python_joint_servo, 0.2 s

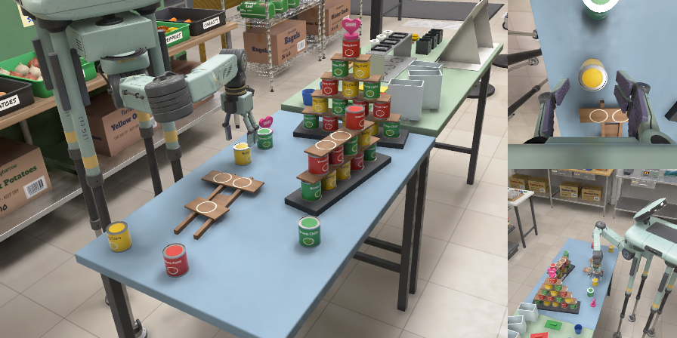R joints 9 101 -84 141 -79 85 16, 367 269 87, 0 0 -100, 90 44 0, 76. Torso joints 607. Base. Camera 1637 -418 769, -76 43 -48, 53 84 -8
arm.servo_j([0.159, 1.761, -1.473, 2.458, -1.373, 1.490, 0.275])
arm.gripper.move(0.076)
torso.move(0.607)
base.move(0.000, 0.000, 0.000)

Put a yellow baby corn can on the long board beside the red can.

arm.servo_j([0.152, 1.747, -1.517, 2.461, -1.415, 1.472, 0.280])
